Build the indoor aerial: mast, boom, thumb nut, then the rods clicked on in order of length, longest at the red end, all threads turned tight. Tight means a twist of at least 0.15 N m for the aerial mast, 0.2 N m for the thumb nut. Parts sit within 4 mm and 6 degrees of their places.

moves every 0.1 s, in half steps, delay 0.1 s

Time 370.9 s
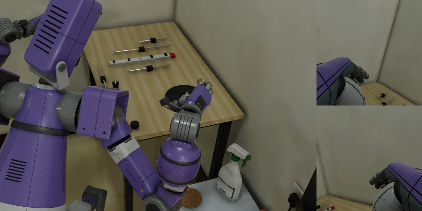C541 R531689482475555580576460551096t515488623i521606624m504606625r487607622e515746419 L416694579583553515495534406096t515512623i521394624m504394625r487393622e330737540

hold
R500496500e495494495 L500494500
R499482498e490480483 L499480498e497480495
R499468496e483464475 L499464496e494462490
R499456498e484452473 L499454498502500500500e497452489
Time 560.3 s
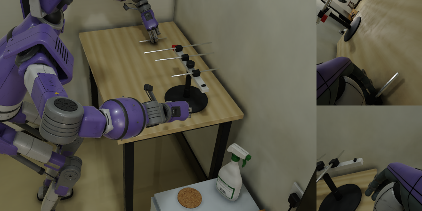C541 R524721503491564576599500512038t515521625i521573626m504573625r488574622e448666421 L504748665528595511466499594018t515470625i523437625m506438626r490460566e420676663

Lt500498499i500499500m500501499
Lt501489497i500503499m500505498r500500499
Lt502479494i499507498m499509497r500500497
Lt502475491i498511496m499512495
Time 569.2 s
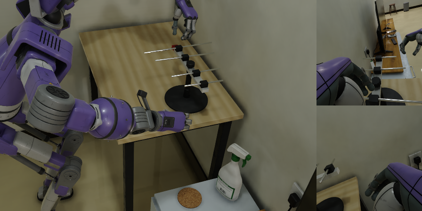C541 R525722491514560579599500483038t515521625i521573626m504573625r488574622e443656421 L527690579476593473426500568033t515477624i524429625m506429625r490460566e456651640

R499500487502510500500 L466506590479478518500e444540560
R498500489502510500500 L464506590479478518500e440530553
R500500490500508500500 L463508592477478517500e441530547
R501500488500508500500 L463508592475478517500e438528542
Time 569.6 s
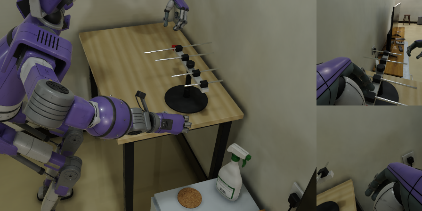C541 R525721489519559579597500477038t515521625i521573626m504573625r488574622e443653421 L520691596471585456417500556033t515477624i524429625m506429625r490460566e446657650

R501500488502508499500 L464506588476478515500e440528537
R501500488502508499500 L465506586476478515500e441528531
R500502490502508500500 L468506579479480511500e449524524
R500500492500508500500 L474504564482484508500e461518517
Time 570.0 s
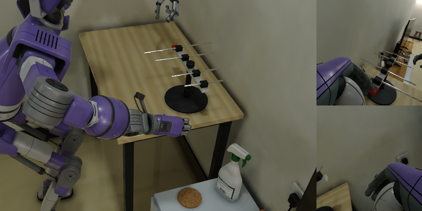C541 R526722486524558578595500470038t515521625i521573626m504573625r488574622e442651422 L512692616472571435408500539033t515477624i524429625m506429625r490460566e430665660

R501500494500504500500 L486502534e480508507
L496500509498498501500
hold
hold
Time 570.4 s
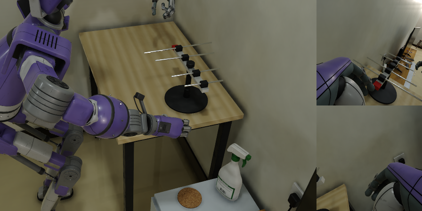C541 R526722485526558578595500469038t515521625i521573626m504573625r488574622e442650422 L510691620473567431407500536033t515477624i524429625m506429625r490460566e428666661

hold
hold
hold
hold
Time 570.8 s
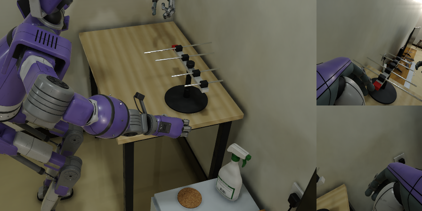C541 R526722485526558578595500469038t515521625i521573626m504573625r488574622e442650422 L510691620473567431407500536033t515477624i524429625m506429625r490460566e428666661

hold
hold
hold
